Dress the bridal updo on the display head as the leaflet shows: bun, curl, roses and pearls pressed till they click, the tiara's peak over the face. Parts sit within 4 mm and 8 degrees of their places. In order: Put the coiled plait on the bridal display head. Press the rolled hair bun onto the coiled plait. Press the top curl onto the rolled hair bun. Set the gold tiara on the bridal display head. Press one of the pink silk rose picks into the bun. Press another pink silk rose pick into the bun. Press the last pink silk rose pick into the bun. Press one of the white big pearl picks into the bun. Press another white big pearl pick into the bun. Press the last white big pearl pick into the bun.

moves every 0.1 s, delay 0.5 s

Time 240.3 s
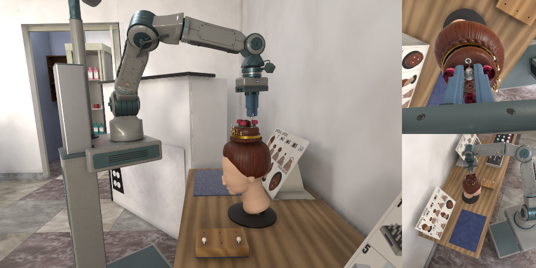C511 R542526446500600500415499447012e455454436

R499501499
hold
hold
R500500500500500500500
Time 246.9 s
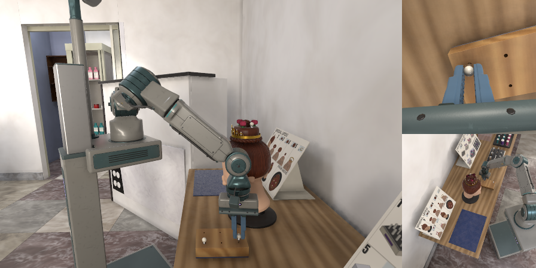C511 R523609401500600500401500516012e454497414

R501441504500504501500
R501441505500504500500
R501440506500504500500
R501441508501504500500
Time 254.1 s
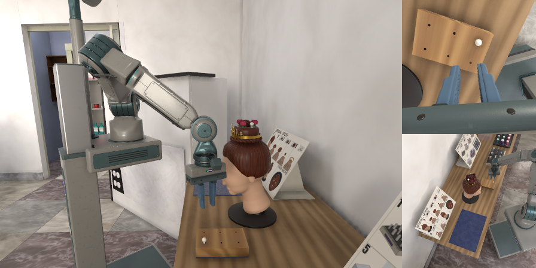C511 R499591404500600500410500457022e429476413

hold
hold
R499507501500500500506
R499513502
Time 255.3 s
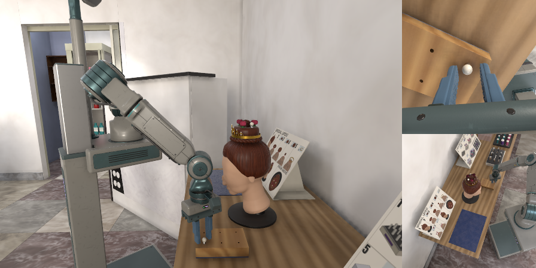C511 R496614401500600500414500448028e432495407

hold
hold
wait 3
R500489500
R501476500
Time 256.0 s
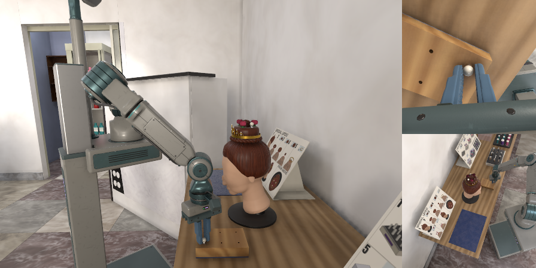C511 R496614401500600500414500448012e432495407

R501460502500499500500
R502452505500497500500
R505447510500492500500
R509447515500488500500
R511447518500486500500
R511447519500486501500e493473511
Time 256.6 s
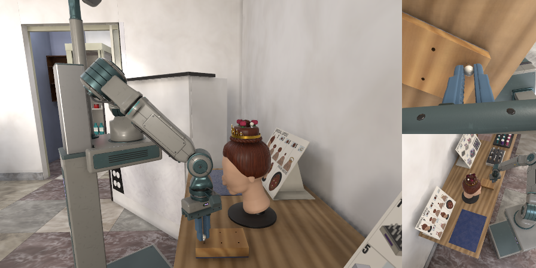C511 R496610401500600500414499448012e431492408

R510447519500485501500
R510447519500485500500
R511447519500485500500
R510448519500486500500
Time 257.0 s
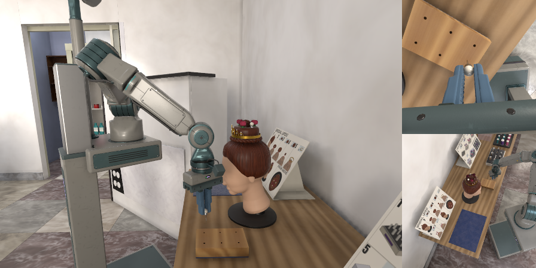C511 R499590405500600499420500440012e427478412

R510448518500486501500
R511448518500486501500
R512448519500485500500
R512449521500485500500
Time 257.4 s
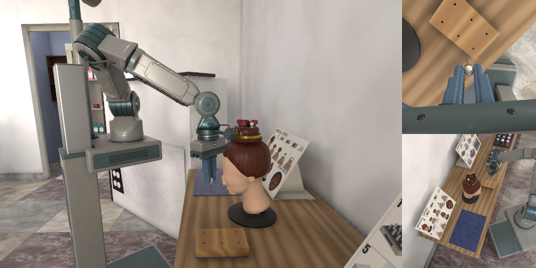C511 R503568412500600499434500425012e425467417

R513451525500484500500
R517455530500483501500
R521463536500482500500
R524470540500482500500
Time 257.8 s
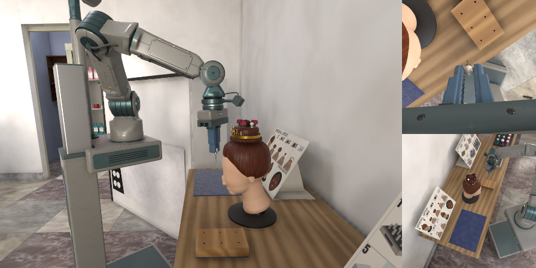C511 R507547419500600499450499414012e424458422

R526479544500483500500
R527488546500484500500
R524503540500487500500
R518513530500490500500
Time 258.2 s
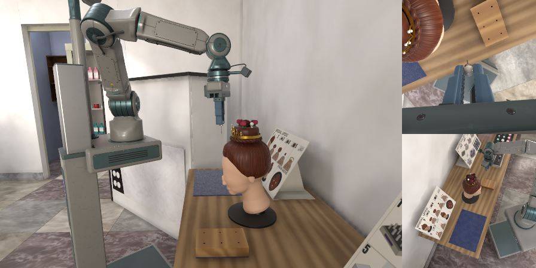C511 R513527429500600500470500405012e426452427

R510513516
R504506506501498500500
hold
hold
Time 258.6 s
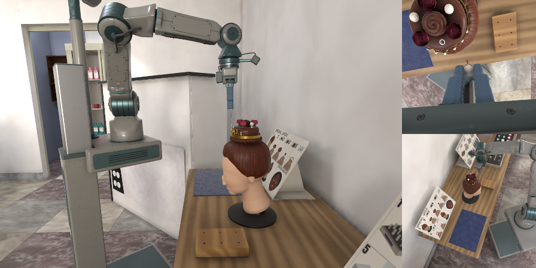C511 R525518447500600500496500400012e440451432

hold
R499507500
R499514500
R499517500
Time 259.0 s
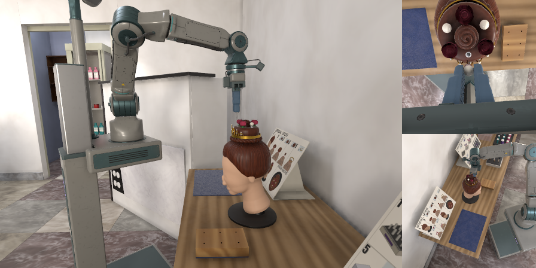C511 R529522453500600500503500400012e444453432

R500515500
R500517500
R500520500
R500519500
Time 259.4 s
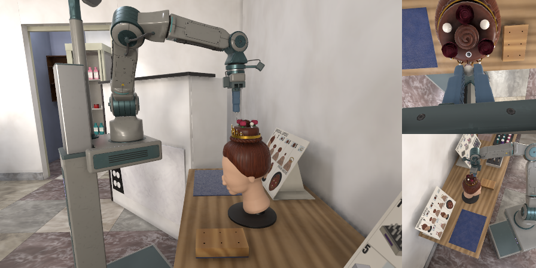C511 R529522453500600500503500400012e444453432

R500514500
R500506500
R500501500
R499500499500500500500
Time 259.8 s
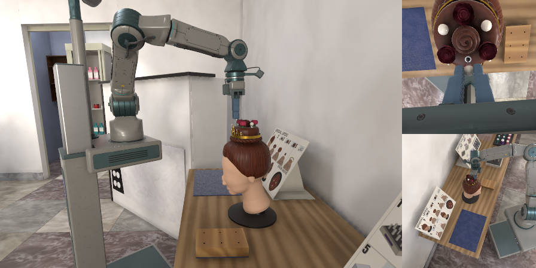C511 R528529453500600500503500400012e444455430

hold
hold
R499500499500500500510
hold
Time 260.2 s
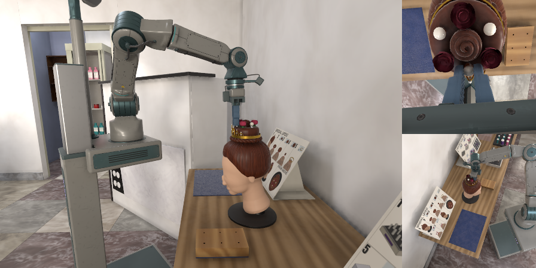C511 R529534453500600500503500400012e445457429

hold
hold
R500495501
R500487501
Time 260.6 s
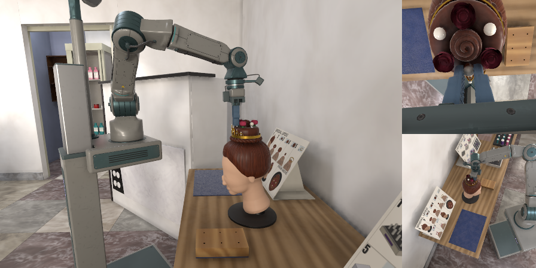C511 R529534453500600500503500400012e445457429

R500479500
R500476500
R500480500
hold
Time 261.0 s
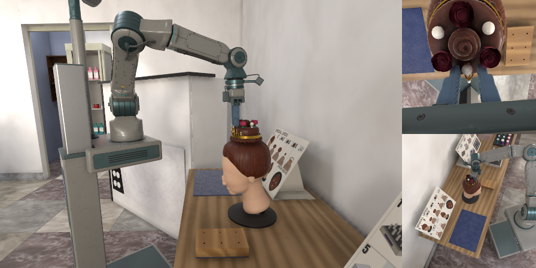C511 R528534453500600500503500400022e445457429

hold
R500500500
hold
R499497500500500500540
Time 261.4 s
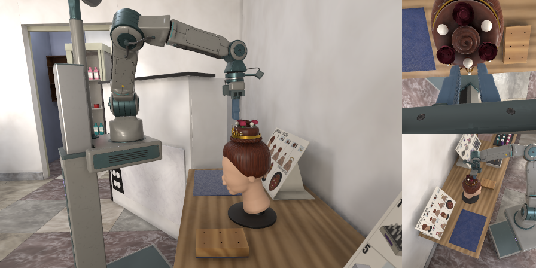C511 R529527453500600500503500400022e444454430

R498486500500500500540
R495473500500500500540
R492466501499500500540
R490470501500500500528e490497498
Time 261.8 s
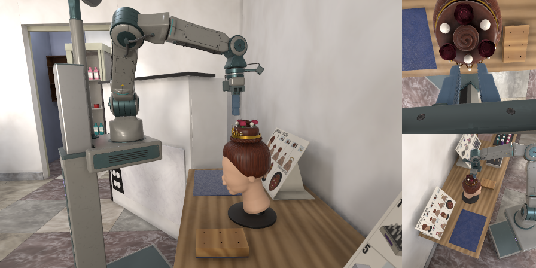C511 R529525453500600500503500400022e443454431

R493482500e495504494
R497494498e499505494
hold
hold
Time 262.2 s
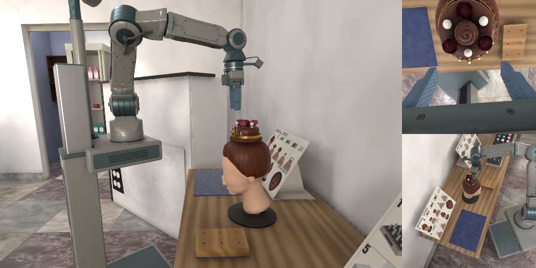C511 R527518453500600500503500400096e442452432

hold
R500500500
hold
hold
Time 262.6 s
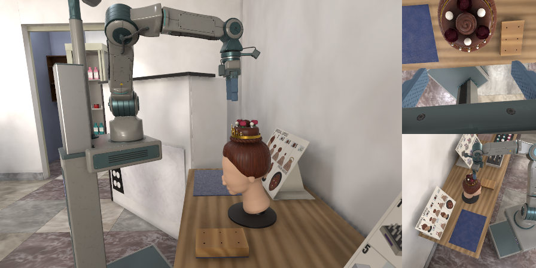C511 R525511453500600500503500400110e439451431

hold
hold
hold
hold
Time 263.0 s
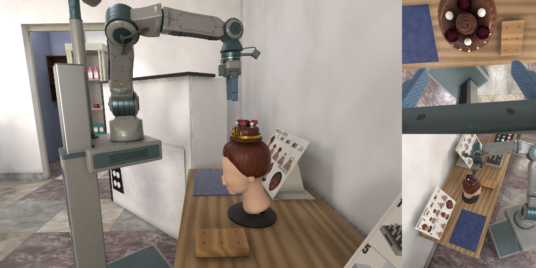C511 R525511453500600500503500400110e439451431

hold
hold
hold
hold
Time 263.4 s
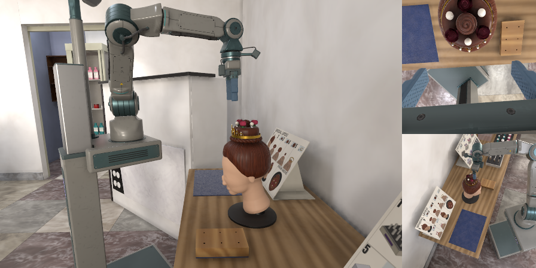C511 R525511453500600500503500400110e439451431

done
